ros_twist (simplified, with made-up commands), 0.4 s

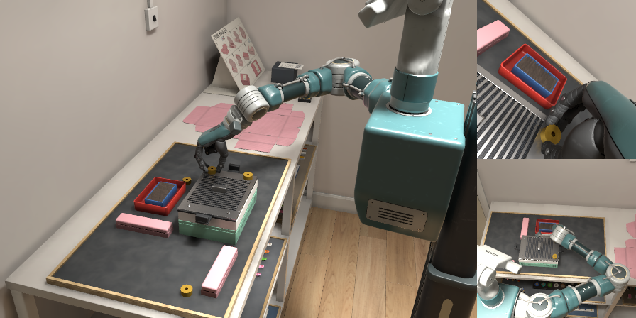R 534 -136 110, 0 0 -100, 98 20 0, 18, tips 15 28 124, 24 61 125, 6 61 125, -10 41 57, -22 41 52. Base. Camera 20 855 743, 35 -81 -48, -91 -41 2

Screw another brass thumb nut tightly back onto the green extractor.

twist: {linear: {x: -0.002, y: 0.002, z: -0.003}, angular: {x: 0.01, y: -0.01, z: -2.17}}
gripper: {position: 0.003}
thumb: {thumb_x: 0.000, thumb_y: 0.000, thumb_z: 0.000}
index: {index_x: 0.000, index_y: 0.000, index_z: 0.000}
middle: {middle_x: 0.000, middle_y: 0.000, middle_z: 0.000}
ring: {ring_x: 0.001, ring_y: 0.004, ring_z: -0.001}
little: {little_x: 0.000, little_y: 0.000, little_z: 0.000}
cmd_vel: {linear: {x: 0.000, y: 0.000}, angular: {z: 0.000}}
